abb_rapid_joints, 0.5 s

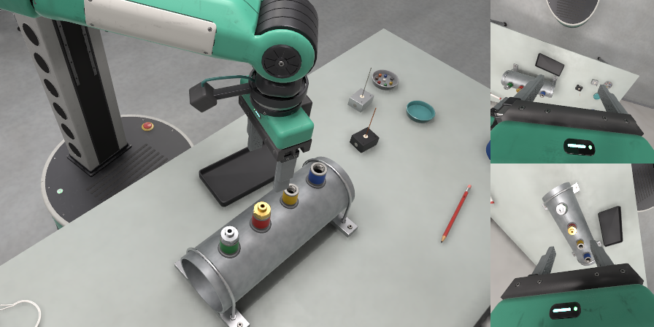R joints 109 22 -119 62 -64 81 148, 753 -206 291, 0 0 -100, -90 43 0, 70. L joints 118 30 -89 104 -63 98 -104, 495 82 455, 0 0 -100, 0 100 0, 110. Torso joints 699. Camera 970 -554 789, -37 51 -78, 77 63 4
T_ROB_R: MoveAbsJ [109.2,22.4,-119.2,61.5,-63.9,80.6,147.7], vmax, fine, tool0;
T_ROB_R: g_MoveTo 70.3;
T_ROB_L: MoveAbsJ [117.6,30.0,-89.0,104.4,-63.2,98.1,-103.5], vmax, fine, tool0;
T_ROB_L: g_MoveTo 110.0;
Set_torso [699.4];

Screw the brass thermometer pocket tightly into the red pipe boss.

Stop;
